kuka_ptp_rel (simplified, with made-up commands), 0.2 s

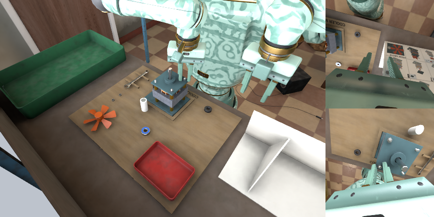R joints 114 6 -88 112 -113 107 40, 360 39 951, 0 0 -100, 52 -85 0, 18. L joints 152 65 -117 137 150 -108 102, 353 260 1010, 1 0 -100, -1 100 0, 46. Torso joints 225. Base. Camera 777 320 1375, -47 -44 -76, -66 75 -3

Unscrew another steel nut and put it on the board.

R: PTP_REL {A1 -1.85, A2 -0.33, A3 1.46, A4 -0.23, A5 -2.86, A6 3.13, A7 23.82}
L: PTP_REL {A1 -0.10, A2 0.00, A3 -0.03, A4 -0.10, A5 -0.08, A6 0.01, A7 -0.10}
